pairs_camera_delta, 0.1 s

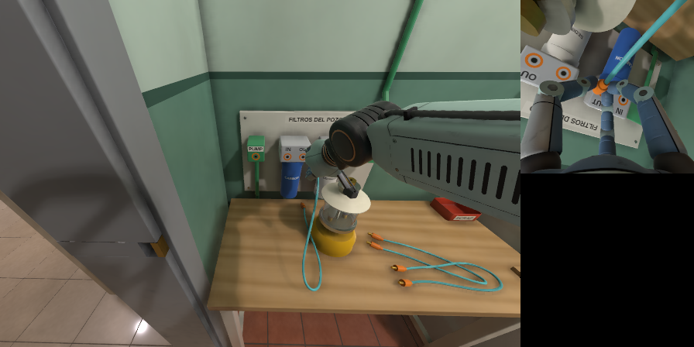R 152 -20 498, 1 14 99, -100 -2 1, 11, tips 0 -23 144, 5 5 145, -9 5 147. Base. Camera 523, 0 -82 -57

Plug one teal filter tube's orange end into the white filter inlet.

position x=+0 y=+0 z=+0 grip=-11 thumb thumb_x=+0 thumb_y=+9 thumb_z=-4 index index_x=-5 index_y=-10 index_z=-4 middle middle_x=+2 middle_y=-2 middle_z=-1 | base forward=+0 left=+0 turn_left=+0.0
